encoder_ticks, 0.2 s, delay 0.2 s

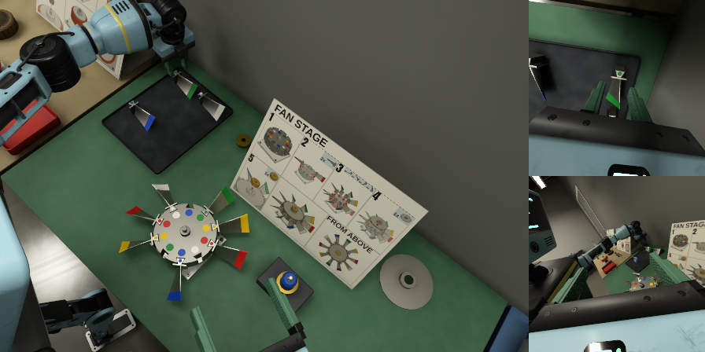R joints 66 46 -4 115 -53 72 -10, 418 -197 1266, 6 100 -7, 95 -8 -31, 110. L joints 102 44 -76 38 -100 90 97, 608 526 928, -1 0 -100, 97 23 -1, 40. Torso joints 446. Base. Camera 369 -263 1828, 29 35 -89, 86 -50 9
2803,2566,2007,3352,1440,2867,1936,110,3212,2549,1185,2485,910,3067,3149,40,446,0,0,2048

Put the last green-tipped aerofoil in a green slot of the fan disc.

2803,2566,2007,3351,1441,2867,1935,110,3201,2543,1186,2469,908,3049,3169,40,446,0,0,2048
